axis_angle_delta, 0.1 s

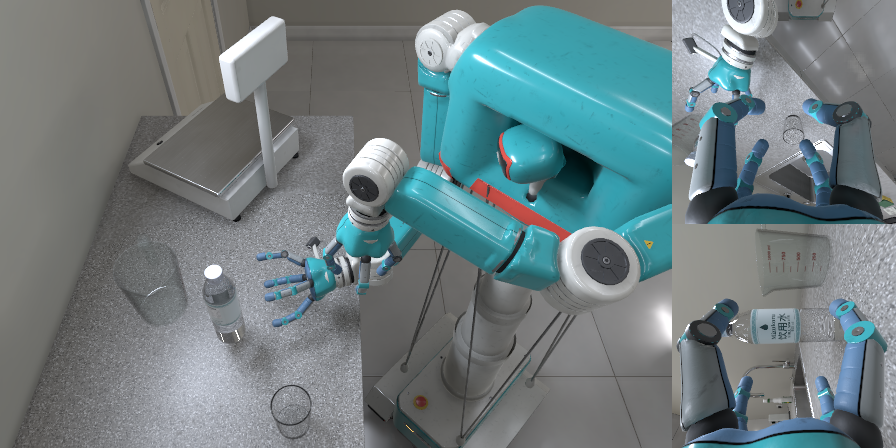R 516 -270 1014, 86 -50 -5, 32 63 -70, 117, tips 0 -65 123, 65 0 123, 0 65 123, -65 0 123. L 447 -106 1178, 5 -4 -100, -71 70 -7, 56, tips 0 35 123, 34 0 123, 0 -34 123, -35 0 123. Camera 820 213 1861, -46 -46 -76, -71 71 0

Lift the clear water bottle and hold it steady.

right position: 0.4 -0.1 0.0; gripper: 11.0; thumb: 0.0 0.7 0.0; index: -0.4 0.0 0.0; middle: 0.0 -0.4 0.0; ring: 0.4 0.0 0.0
left position: 0.0 0.0 0.0; gripper: 5.6; thumb: 0.0 0.0 0.0; index: 0.1 0.0 0.1; middle: 0.0 -0.1 0.1; ring: 0.1 0.0 0.1
